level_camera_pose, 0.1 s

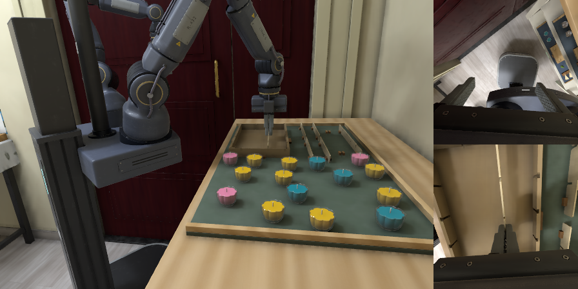R 163 269 909, 1 100 4, 98 0 -19, 1. L -237 70 1228, 0 100 0, 63 0 -77, 110. Base. Camera 1166, -2 32 95, 100 5 0
R541567477501600504598500481001 L441517557500600500563500423110 B500500500

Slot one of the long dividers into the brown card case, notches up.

R541569477501600503598500481000
